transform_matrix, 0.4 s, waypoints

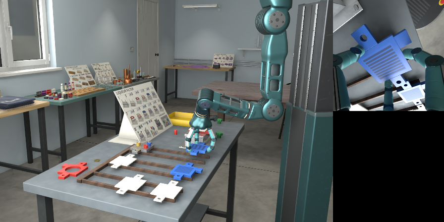R 324 -90 856, 0 0 -100, -2 100 0, 83, tips 0 -57 152, 34 20 152, -45 26 152. Base. Camera 615 1201 1316, -11 -97 -22, -99 11 1
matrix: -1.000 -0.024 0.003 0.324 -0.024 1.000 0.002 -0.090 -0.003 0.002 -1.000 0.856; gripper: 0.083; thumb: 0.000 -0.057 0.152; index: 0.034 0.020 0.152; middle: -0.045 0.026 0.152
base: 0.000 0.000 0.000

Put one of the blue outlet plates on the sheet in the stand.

matrix: -1.000 -0.004 -0.002 0.260 -0.004 1.000 0.001 -0.197 0.002 0.001 -1.000 0.964; gripper: 0.068; thumb: 0.000 -0.028 0.148; index: 0.003 0.002 0.138; middle: -0.009 0.007 0.141
